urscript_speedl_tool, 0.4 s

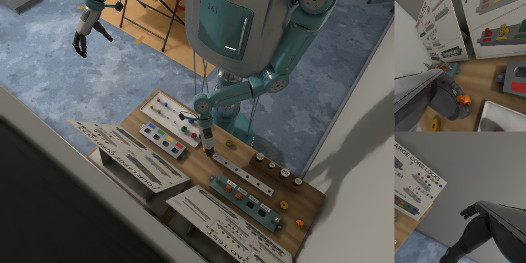R -384 633 699, 0 100 0, -74 0 -68, 96, tips 15 -12 123, 21 106 124, 4 106 125. L 25 950 417, -1 100 0, -33 0 94, 18, tips 15 -23 124, 15 -70 125, 6 -44 74. Base. Camera 974, -1 88 47, 100 1 0

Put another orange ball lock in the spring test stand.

speedl(in_tool([0.000, 0.000, 0.000, 0.00, 0.00, 0.00]), a=5) # right
rq_move(0) # right
set_thumb([0.000, 0.000, 0.000]) # right
set_index([0.000, 0.000, 0.000]) # right
set_middle([0.000, 0.000, 0.000]) # right
speedl(in_tool([0.000, 0.000, 0.000, 0.00, 0.00, 0.00]), a=5) # left
rq_move(230) # left
set_thumb([0.000, -0.012, 0.000]) # left
set_index([0.000, 0.012, 0.000]) # left
set_middle([0.000, 0.000, 0.000]) # left
set_base([0.000, 0.000, 0.000])
